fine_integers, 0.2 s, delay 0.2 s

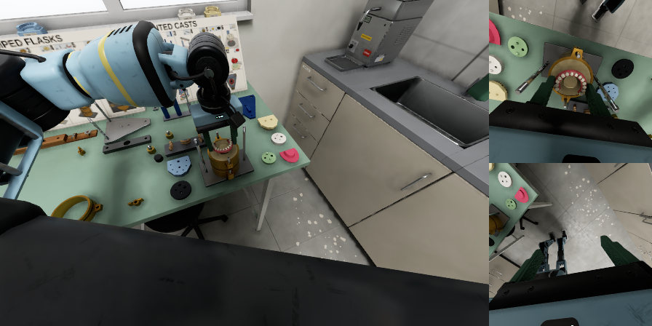R 395 -308 1233, 0 0 -100, 0 -100 0, 110. L 473 116 1002, 0 -1 -100, -51 86 -1, 59. Base. Head 8 54. Camera 170 10 1337, 58 8 -81, 14 -99 0
39469,-30845,123336,-31401,1,-10,11000,47261,11635,100207,8222,-30315,98,5889,0,0,0,1406,9408

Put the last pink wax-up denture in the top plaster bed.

39462,-30846,123344,-31401,1,-12,11000,47170,11623,98617,8212,-30258,167,5107,1,10,0,1379,9404
